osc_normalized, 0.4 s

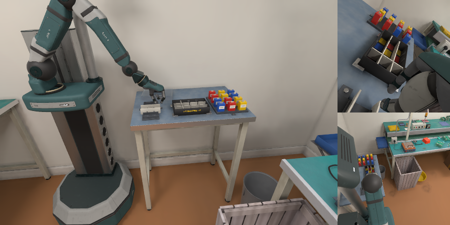R -7 526 74, -11 7 -99, 4 100 6, 5, tips 15 32 124, 15 60 125, 7 44 74. Base. Camera 864 594 497, -87 -2 -49, 0 100 -3

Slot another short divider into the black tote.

[0.057, -0.276, 0.002, 0.042, -0.024, 0.010, 0.90, 0.000, 0.000, 0.000, 0.000, 0.000, 0.000, 0.000, 0.000, 0.000, 0.000, 0.000, 0.000]
